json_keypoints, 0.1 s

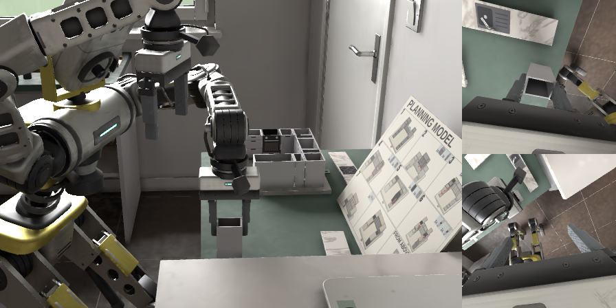R 368 -238 329, 0 0 -100, 0 -100 0, 110. L 445 -147 83, 0 0 -100, -95 -32 0, 48. Base. Camera 738 -1050 648, -28 87 -40, 95 30 0
{"right": {"points": [367.7, -238.4, 449.0, 367.7, -173.4, 329.1, 367.7, -303.4, 329.0]}, "left": {"points": [445.3, -146.5, 202.9, 413.0, -157.6, 82.9, 477.4, -135.9, 82.8]}, "base": [0.0, 0.0, 0.000]}

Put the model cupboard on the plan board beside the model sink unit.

{"right": {"points": [367.6, -238.2, 449.1, 367.7, -173.2, 329.1, 367.7, -303.2, 329.1]}, "left": {"points": [439.7, -115.3, 251.5, 409.0, -121.1, 131.6, 470.3, -110.0, 131.5]}, "base": [0.1, 0.0, 0.000]}
